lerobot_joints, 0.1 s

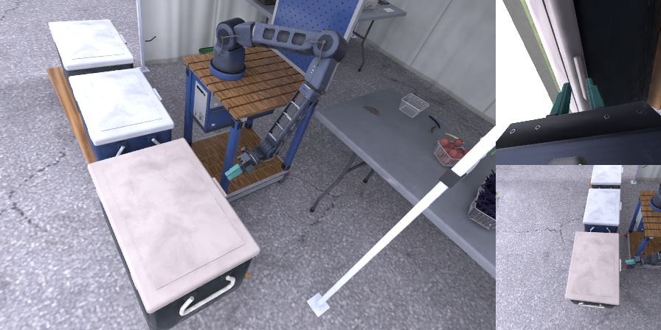R joints -107 68 -30 117 -84 36 88, 440 465 396, 89 -2 -45, -45 1 -89, 30. Camera 1043 1151 1444, -50 -48 -72, -81 56 18
{"j1.pos": -106.6, "j2.pos": 67.6, "j3.pos": -29.7, "j4.pos": 116.8, "j5.pos": -83.6, "j6.pos": 36.2, "j7.pos": 88.1, "grip.pos": 27}

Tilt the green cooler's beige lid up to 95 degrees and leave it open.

{"j1.pos": -108.1, "j2.pos": 75.4, "j3.pos": -31.3, "j4.pos": 113.9, "j5.pos": -83.2, "j6.pos": 42.3, "j7.pos": 92.6, "grip.pos": 27}
